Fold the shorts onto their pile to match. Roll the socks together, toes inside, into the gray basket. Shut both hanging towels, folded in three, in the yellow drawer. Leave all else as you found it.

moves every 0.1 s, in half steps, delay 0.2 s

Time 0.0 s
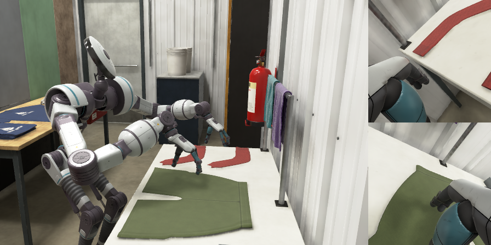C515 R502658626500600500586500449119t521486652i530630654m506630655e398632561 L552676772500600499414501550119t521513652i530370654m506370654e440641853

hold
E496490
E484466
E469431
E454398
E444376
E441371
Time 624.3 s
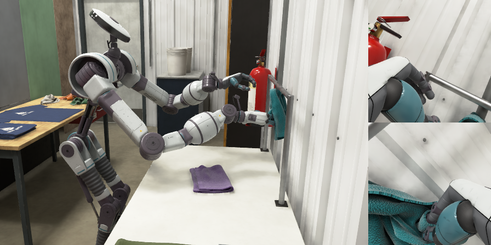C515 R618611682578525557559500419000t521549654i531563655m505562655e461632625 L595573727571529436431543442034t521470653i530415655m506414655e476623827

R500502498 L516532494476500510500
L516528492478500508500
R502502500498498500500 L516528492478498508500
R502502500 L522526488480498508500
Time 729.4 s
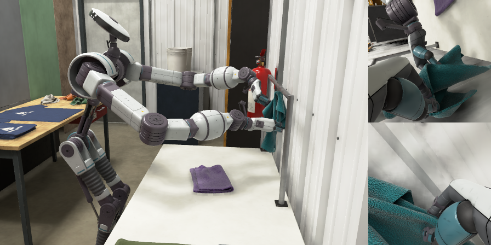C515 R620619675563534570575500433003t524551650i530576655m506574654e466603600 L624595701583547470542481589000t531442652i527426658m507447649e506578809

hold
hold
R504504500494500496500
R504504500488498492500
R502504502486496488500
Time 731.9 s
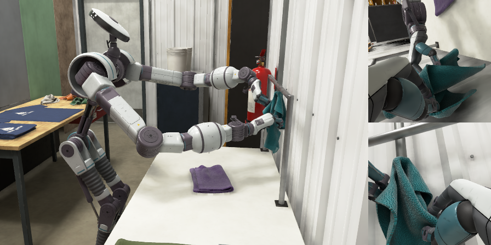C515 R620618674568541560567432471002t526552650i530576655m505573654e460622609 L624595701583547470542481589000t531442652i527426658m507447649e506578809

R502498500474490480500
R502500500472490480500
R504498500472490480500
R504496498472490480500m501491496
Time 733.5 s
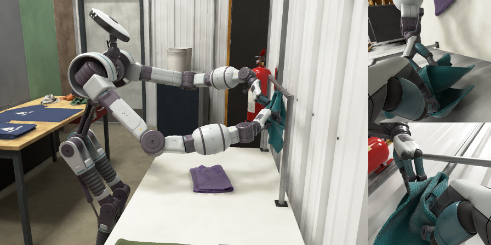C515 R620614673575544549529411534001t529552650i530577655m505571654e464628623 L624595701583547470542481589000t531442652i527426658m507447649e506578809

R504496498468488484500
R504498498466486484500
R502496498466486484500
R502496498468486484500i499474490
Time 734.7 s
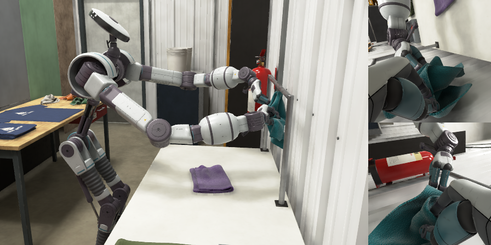C515 R620609672579545541492441580000t530553650i529577655m506569653e472613618 L624595701583547470542481589000t531442652i527426658m507447649e506578809

R504502498472488490500
R504498500472488490500i501473490
R502500500472488492500t495523489
R502502500474490492500
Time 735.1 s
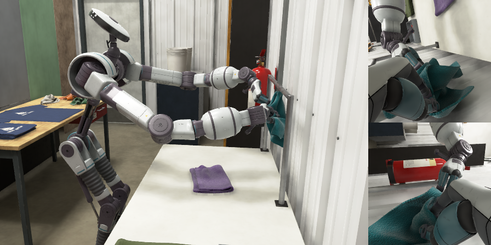C515 R620608671581545538481458589000t531553650i528577655m506569653e475607616 L624595701583547470542481589000t531442652i527426658m507447649e506578809

R504506498474490492500
R504506498474490490500
R504506498474490492500
R502508500476490492500
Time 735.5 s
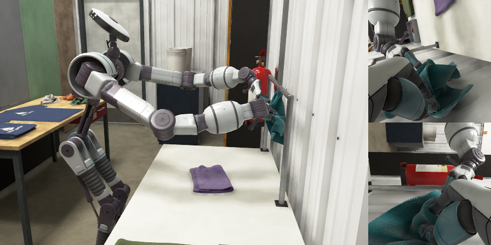C515 R620606671581546536473474593000t532553650i529577656m506569653e477601615 L624595701583547470542481589000t531442652i527426658m507447649e506578809

R502508498476490492500
R502510498476490492500
R502508498476490492500
R502512498476490492500
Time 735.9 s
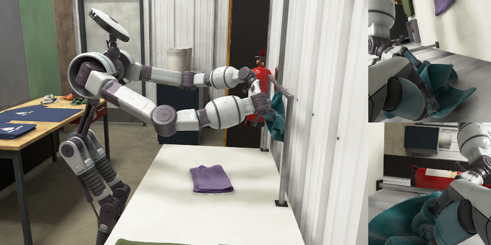C515 R620604671582546534467489594000t533553650i529577656m506568653e479597614 L624595701583547470542481589000t531442652i527426658m507447649e506578809

R502512498476490492500
R502512496476490494500m500494497
R502514498478492494500i500472489
R502514498478492492500t493524489
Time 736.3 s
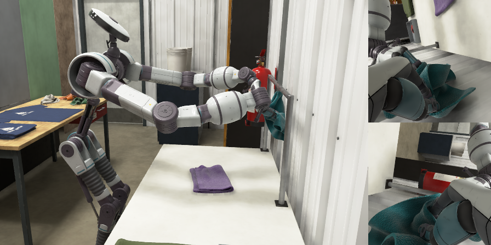C515 R620603671582546533461503592000t533553650i529577656m506567653e480593613 L624595701583547470542481589000t531442652i527426658m507447649e506578809

R502514498478490492500m501495497
R502512496478490492500
R502516498
hold
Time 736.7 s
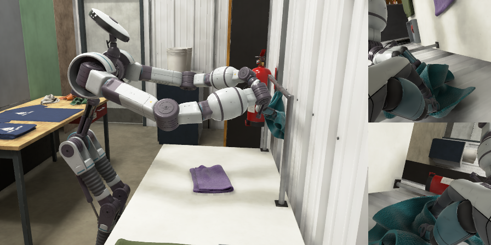C515 R620602671583546531457516589000t533553650i527577656m505565652e481589613 L624595701583547470542481589000t531442652i527426658m507447649e506578809

hold
hold
hold
hold
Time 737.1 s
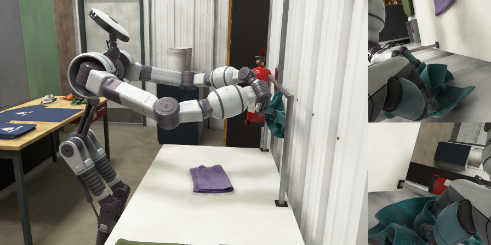C515 R620601671583546531456520588000t533553650i527577655m506565652e482588613 L624595701583547470542481589000t531442652i527426658m507447649e506578809

R502526498
R502534496 L504528504
R502540494
R500542494
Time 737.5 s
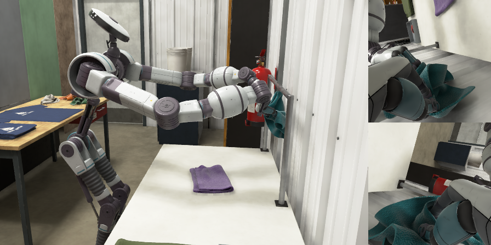C515 R620601671583546531456520588000t533553650i527577655m506565652e482588613 L624595701583547470542481589000t531442652i527426658m507447649e506578809

R500538494
hold
hold
R502536494
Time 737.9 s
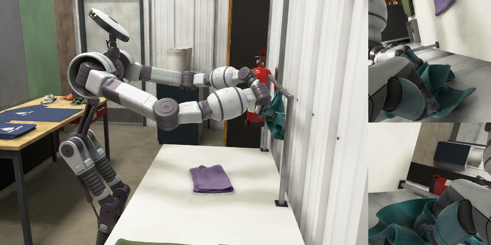C515 R620604671583546531456519588000t533553650i526577655m506565652e481589613 L624595701583547470542481589000t531442652i527426658m507447649e506578809

R502540494
R502546492
R502550492
R500552490
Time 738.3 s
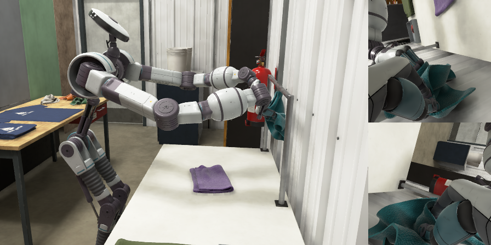C515 R620604670583546531457519588000t533553650i526577655m506565652e481590613 L624595701583547470542481589000t531442652i527426658m507447649e506578808

R500550490e492520500 L506530502
hold
R502544492 L506530502
L506530502506500504500
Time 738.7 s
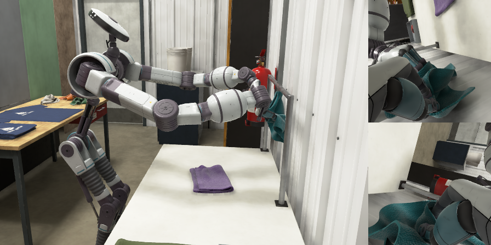C515 R620606670583546531457518588000t533554650i525577655m506565652e481591614 L624595701583547470542481589000t531442652i527426658m507447649e506578808

hold
hold
R502548490 L506536504
R502554488 L508540506
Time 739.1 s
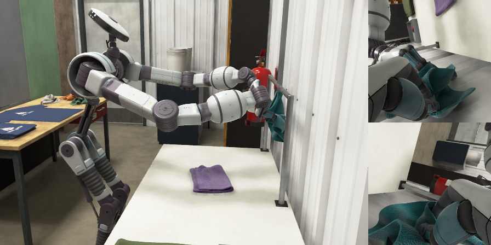C515 R620606670583546532457518588000t533554650i524577655m506565652e481592614 L624595701583547471542482589000t531442652i527426658m507447649e506578808

R502560488 L508546506
R502560488 L508550506
R502558488i505472490
hold
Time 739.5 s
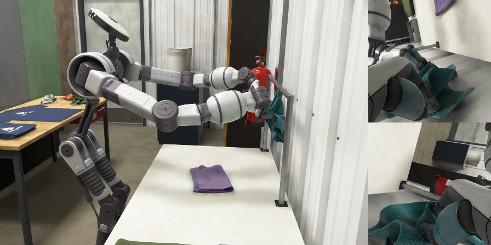C515 R620607670583546532457518588000t533554650i524577655m506565652e481592614 L624595702583547470542482589000t531442652i527426658m507447649e506579809

hold
hold
hold
R504554488 L508550506
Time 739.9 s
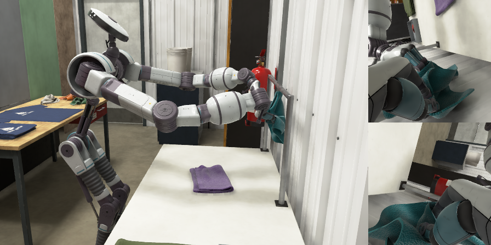C515 R619608670583545532457517589000t534555650i524577655m506564651e480593614 L623596701583546470542483589000t530442652i526426657m507447649e506579809

R504558486 L508556506
R504562486 L508562508
R504562486 L508564508
hold
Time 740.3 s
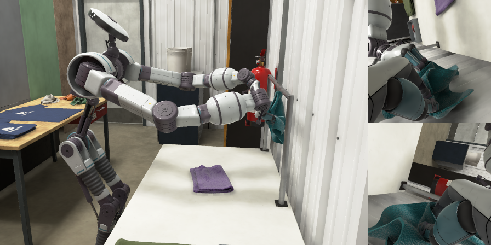C515 R619609670583545532457517589000t536556650i524577655m506564651e480593614 L623596702583546470542483589000t530442652i526426657m507447649e506580809

L510560508
L510560508
hold
hold
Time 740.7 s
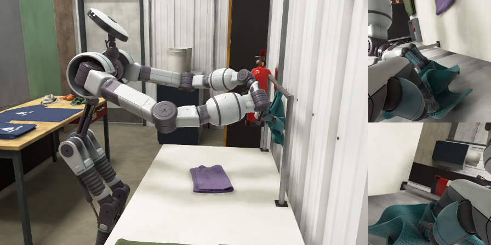C515 R619610670583545532457517589000t536556649i523577655m506563651e480593614 L623597702584546470542484589000t530442652i525426657m507447649e506581809

R506562486m500497499 L510566510
R506566486 L510570510
R506566486t490521490 L510570510
Ri506471490
hold
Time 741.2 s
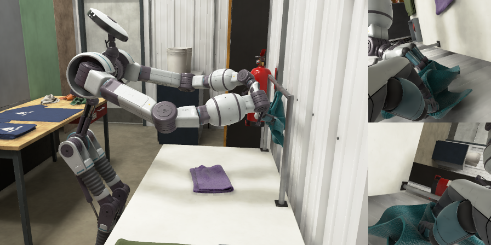C515 R619610670583545532457517589000t537557649i523577655m506562651e480594615 L623597702584545469541484590000t529442652i525426657m507447649e505581809

hold
Rt489522490m501498499
R506562486
R506564486 L510570508
R506566484i505470489m500497499 L510572508
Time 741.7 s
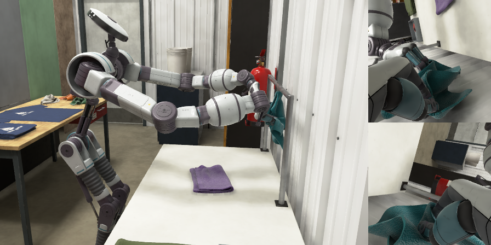C515 R619611670583545532457517589000t537557649i523577656m506561651e480594615 L623597702584545469541484590000t529442652i525426657m507447649e505582809

R508566484
hold
Rt489522489
R506564486
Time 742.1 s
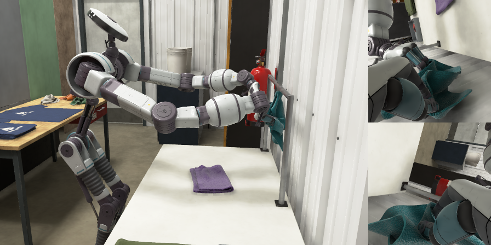C515 R619611669583545532457517589000t537557650i523577656m506561651e480594615 L623597702584545469541484590000t529442652i525426657m507447649e505582809

hold
hold
hold
hold
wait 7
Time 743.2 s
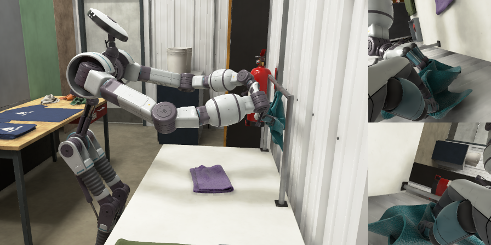C515 R619611669583545532457517589000t537557650i523577656m506561651e480594615 L623597702584545469541484590000t529442652i525426657m507447649e505582809

R508568484 L512574510
R508570484 L512576510
R506572484 L510578510
R506574484 L510580510
R506574484
hold
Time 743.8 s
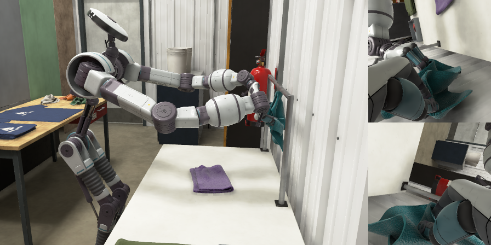C515 R619611669583545532457517589000t537557650i523577656m506561651e480594615 L623597702584545469541484590000t529442652i524426657m507447649e505582809

hold
R508572484
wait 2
R508576484 L512580510
R506580482 L512584510
R506580482
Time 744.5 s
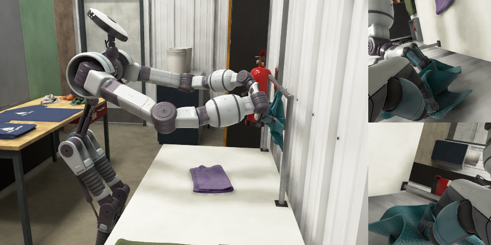C515 R619612669583545532457516589000t537557650i523577656m506561651e480595615 L623598702584544469541485590000t529442652i524425657m507447649e505582809

L512584510
R508578484
hold
R508578484482496500500
hold
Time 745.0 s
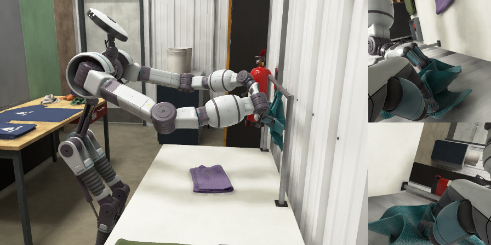C515 R619612669584544532457516589000t538557650i523577656m506560651e480595615 L623598702584544469541485590000t529442652i524425657m507447649e505583809

hold
R508582482 L512586510
R508584482 L512588512
R506584482
hold
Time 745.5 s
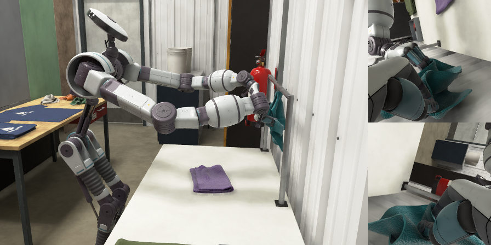C515 R619612669584544532457516589000t538557650i523577656m506560651e480595615 L623598702584544469541485590000t529442652i524425657m507447649e505583809

L516504496
hold
hold
hold
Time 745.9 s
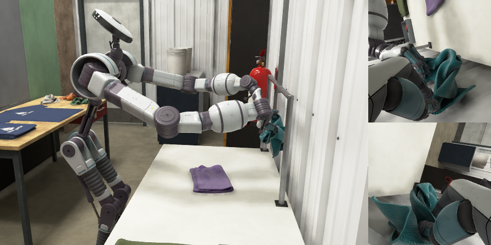C515 R622621666583546530456522587000t537557650i523576656m506561651e479597613 L627607703583548471543480588000t532442652i530426658m507447649e505583810

hold
R508528498
L500518498
hold
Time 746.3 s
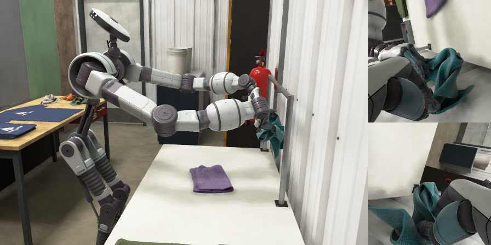C515 R620621667583546530456523587000t537557650i523576656m506561651e478597613 L625608704582549472543480588000t532442652i530426658m507447649e505583809

hold
hold
hold
hold
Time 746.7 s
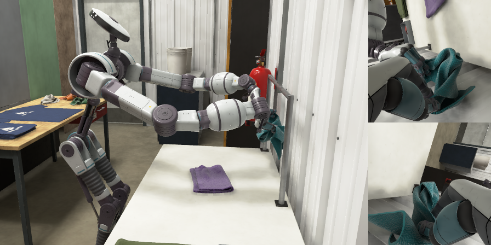C515 R619621667583546530456523587000t537557650i523576656m506561651e479596614 L624607704583549471543480588000t532442652i530426658m507447649e505583809

hold
hold
hold
hold
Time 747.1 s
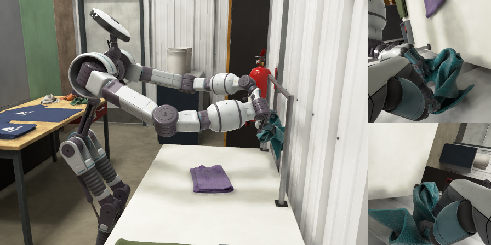C515 R620622667583546530456523587000t537557650i523576656m506561651e479597614 L625608704582549471543480588000t532442652i530426658m507447649e505583809

hold
hold
hold
R498506500
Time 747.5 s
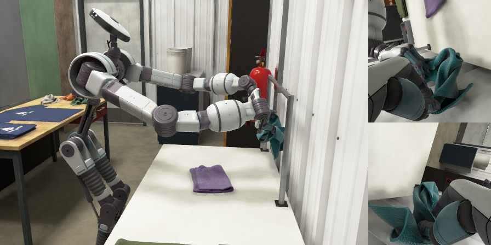C515 R620622667583547530456523587000t537557650i523576656m506561651e479597614 L625608704582549471543480588000t532442652i530426658m507447649e505583809

hold
hold
hold
hold
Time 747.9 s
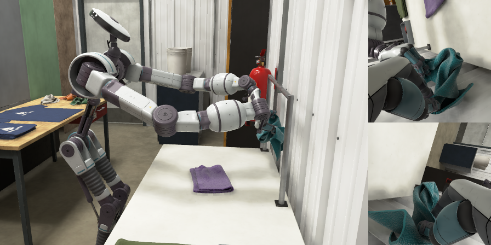C515 R620622667583547530456523587000t537557650i523576656m506561651e479597614 L625609704582549471543480588000t532442652i530426658m507447649e505583809

hold
hold
hold
hold
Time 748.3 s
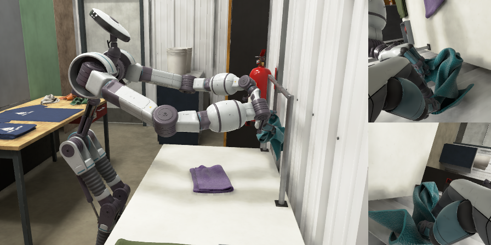C515 R620622667583547530456523587000t537557650i523576656m506561651e479597614 L625609704582549471543480588000t532442652i530426658m507447649e505583809

hold
hold
hold
hold
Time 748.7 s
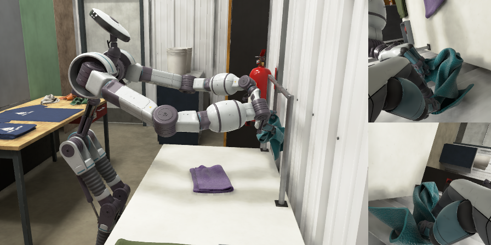C515 R620622667583547530456523587000t537557650i523576656m506561651e478597614 L625609704582549471543480588000t532442652i530426658m507447649e505584809

hold
Rt489521490i505473490
Rt487508496i505480493m500506501
Rt485486502i505498498m500514502
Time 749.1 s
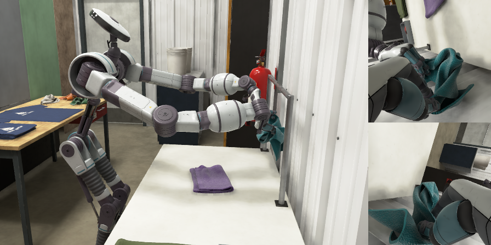C515 R620623667583547530456523587000t537557650i523576656m506561651e478597614 L625609704582549472543480588000t532442652i530426658m507447649e505584809

Rt484472504i504512500m500526504
Rt485472503i504513499m500521503
Rt492478500i503513499m500513501
Rt495486499i502504499
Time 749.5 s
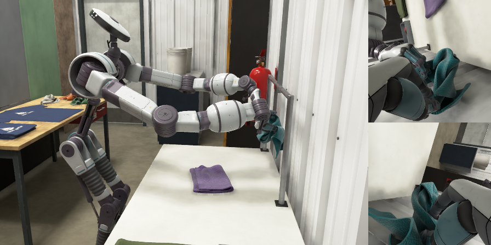C515 R620623667583547530456523587023t524538653i528582655m506581654e478597614 L625609704582549472543480588000t532442652i530426658m507447649e505584809

Rt497492499i500500501
R496498498502500502500i499498500
R480490488508502502500t502507500i499500500m500499500 L498500500494498502500
R464478478514506504500t503516500i500497499m500497500 L496500502488496504500
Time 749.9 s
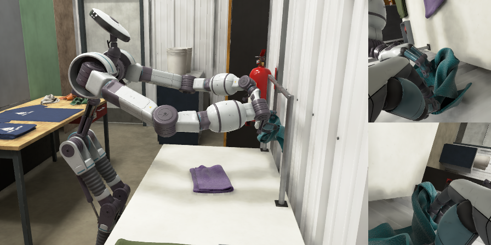C515 R620623667583547530456523587049t518520652i530589655m506588654e478597614 L625609704582549472543480588000t532442652i530426658m507447649e505584809

R454474469516506506500t504522498i500493499m500495499 L494502502484494506500
R454470471518506506500t503521496i500490498m500494498 L494498500484494506500
R458472471520506506500t501511498m500495499 L494500502484494506500
R460478475520506506500t500501500i500498500 L494504502484494504500
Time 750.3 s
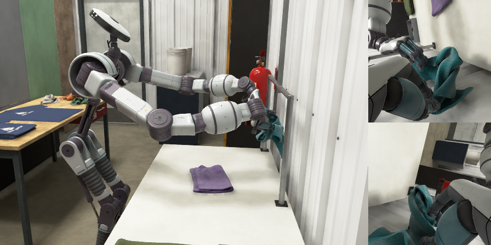C515 R613618662583547531458514590026t522538651i530584654m506585654e473600607 L624609704582549470540488591000t532442652i530426658m507447649e504586810

R464478476520506506500t499495502i500501501m500499501 L496502502482494504500
R464484476520506506500t499495502i500502501m500499501 L494502500482494506500
R470488478520508506500t499496502 L494500502482494506500
R474496480520508506500 L494500502482494506500
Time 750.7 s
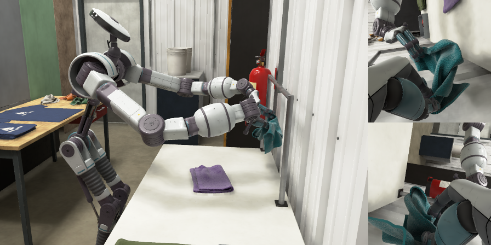C515 R605613657582546534462499593019t522542651i530581654m506581654e465604599 L623609704581549468537501593000t532442652i530426658m507448649e502590812

R478498486522508508500t500498500m500499500 L494502502480494506500
R480500486522508510500t500499500 L492502502480494506500
R482498484522510510500t500499500 L492502502480494506500
R482498484522510510500 L492498502478492506500
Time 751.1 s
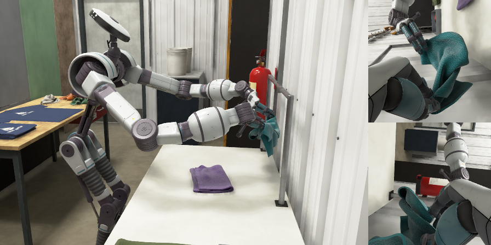C515 R600612653582546535469484594022t522538652i530581654m506580654e458608595 L621609704580548465532515593000t532442652i530426658m507448649e499595814

R482500484524510510500t500499500 L492500502476492508500
R482498486524510510500 L490502500476492508500
R484500486526510510500i500501501 L492500502476492508500
R486500486526512510500 L492502502476490508500
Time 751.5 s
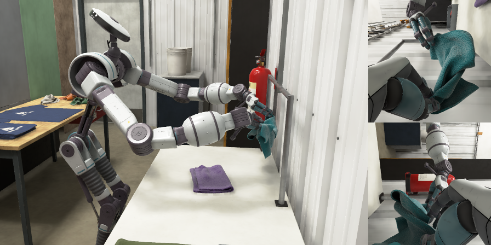C515 R596611650581546537477467591023t522537653i530581654m506579654e453612593 L620609704580547462526530592000t532442652i530426658m507448649e496601816

R486502486528512512500 L490500502474490508500
R484500486528512512500 L488502502474492508500
R484500486530512512500 L488500504472490508500
R486500488530514512500t499494501i500502500m500505501 L490500502472490508500
